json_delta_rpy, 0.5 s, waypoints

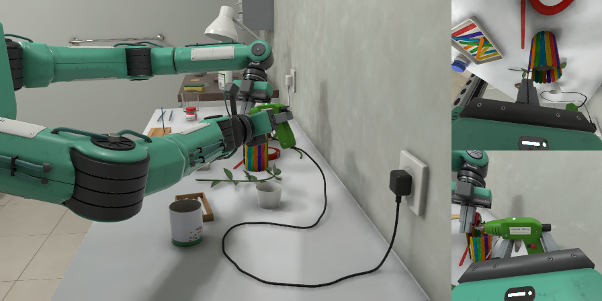R 735 241 181, 68 73 -3, 68 -63 37, 55. L 654 397 133, -27 -47 -84, 88 -47 -2, 1. Base. Camera 636 -801 438, -3 95 -30, 100 2 -4

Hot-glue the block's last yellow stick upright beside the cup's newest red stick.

{"right": {"position": {"x": 0.2, "y": -0.2, "z": 0.2}}, "left": {"position": {"x": 4.1, "y": 3.2, "z": -4.8}, "rotation": {"roll": 0.0, "pitch": 0.0, "yaw": -9.4}, "grip": 0.00}, "base": {"forward": 0.0, "left": -0.1, "turn_left": 0.0}}
